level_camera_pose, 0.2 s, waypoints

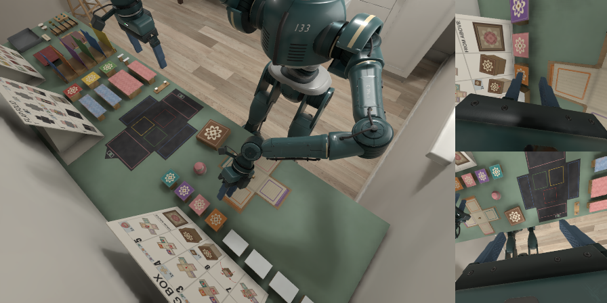R -268 424 583, 0 100 0, -74 0 67, 110. L -68 742 252, -47 78 -41, 66 62 43, 34. Base. Camera 1643, -7 87 49, 100 8 0
R433606396500600500426500567110 L483686313453578459566562543034 B500500500

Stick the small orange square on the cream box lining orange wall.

L478689307454573449550569553034 B499500500
